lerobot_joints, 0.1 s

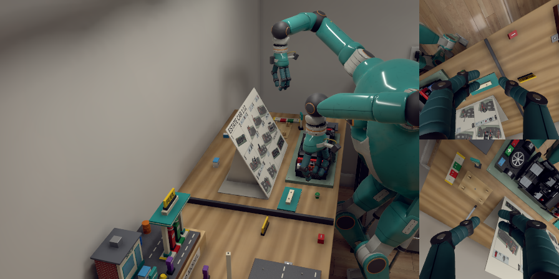R joints 140 95 -99 121 117 -92 -57, 387 -291 1060, -1 0 -100, -33 94 0, 32, tips 0 -25 145, 12 24 146, -12 24 146. L joints 141 94 -117 127 -72 76 92, 386 288 970, 0 0 -100, 78 63 0, 32, tips 0 25 146, 12 -24 146, -12 -24 147. Torso joints 428. Base. Camera 713 1408 1688, 0 -89 -46, -100 3 -6
{"right_j1.pos": 139.9, "right_j2.pos": 95.3, "right_j3.pos": -99.3, "right_j4.pos": 121.0, "right_j5.pos": 116.7, "right_j6.pos": -92.0, "right_j7.pos": -57.4, "right_grip.pos": 25, "right_thumb_x.pos": 0.0, "right_thumb_y.pos": -25.0, "right_thumb_z.pos": 145.2, "right_index_x.pos": 11.5, "right_index_y.pos": 23.6, "right_index_z.pos": 146.3, "right_middle_x.pos": -11.5, "right_middle_y.pos": 23.8, "right_middle_z.pos": 146.3, "left_j1.pos": 141.4, "left_j2.pos": 93.6, "left_j3.pos": -117.2, "left_j4.pos": 127.4, "left_j5.pos": -72.3, "left_j6.pos": 75.9, "left_j7.pos": 92.4, "left_grip.pos": 26, "left_thumb_x.pos": 0.0, "left_thumb_y.pos": 25.3, "left_thumb_z.pos": 145.5, "left_index_x.pos": 11.5, "left_index_y.pos": -24.2, "left_index_z.pos": 146.3, "left_middle_x.pos": -11.5, "left_middle_y.pos": -24.0, "left_middle_z.pos": 146.6, "t1.pos": 428.3, "forward.pos": 0.0, "left.pos": 0.0, "turn_left.pos": 0.0}

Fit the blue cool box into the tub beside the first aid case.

{"right_j1.pos": 139.9, "right_j2.pos": 95.6, "right_j3.pos": -99.3, "right_j4.pos": 121.2, "right_j5.pos": 116.6, "right_j6.pos": -92.0, "right_j7.pos": -57.5, "right_grip.pos": 25, "right_thumb_x.pos": 0.0, "right_thumb_y.pos": -25.5, "right_thumb_z.pos": 145.3, "right_index_x.pos": 11.5, "right_index_y.pos": 24.3, "right_index_z.pos": 146.1, "right_middle_x.pos": -11.5, "right_middle_y.pos": 24.1, "right_middle_z.pos": 146.3, "left_j1.pos": 141.5, "left_j2.pos": 93.5, "left_j3.pos": -117.2, "left_j4.pos": 127.5, "left_j5.pos": -72.3, "left_j6.pos": 76.0, "left_j7.pos": 92.6, "left_grip.pos": 26, "left_thumb_x.pos": 0.0, "left_thumb_y.pos": 25.4, "left_thumb_z.pos": 145.5, "left_index_x.pos": 11.5, "left_index_y.pos": -24.5, "left_index_z.pos": 146.2, "left_middle_x.pos": -11.5, "left_middle_y.pos": -24.1, "left_middle_z.pos": 146.5, "t1.pos": 428.4, "forward.pos": 15.8, "left.pos": 18.7, "turn_left.pos": 5.3}
